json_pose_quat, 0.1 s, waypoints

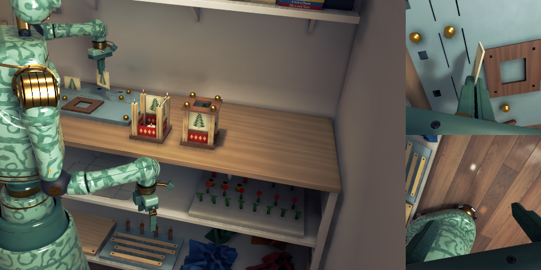R 370 -297 681, 0 0 -100, 0 -100 0, 110. L 436 515 954, 2 -1 -100, -91 -41 -1, 1. Base. Camera -17 -1366 1625, 43 77 -47, 89 -46 6
{"right": {"position": [0.370, -0.297, 0.681], "rotation": [0.000, 1.000, 0.000, 0.000], "gripper": 0.110}, "left": {"position": [0.436, 0.515, 0.954], "rotation": [0.001, -0.841, 0.541, -0.008], "gripper": 0.001}, "base": [0.000, 0.000, 0.000]}

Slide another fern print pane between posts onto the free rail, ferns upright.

{"left": {"position": [0.449, 0.439, 0.977], "rotation": [-0.004, -0.775, 0.632, -0.012], "gripper": 0.000}, "base": [-0.001, 0.000, 0.000]}
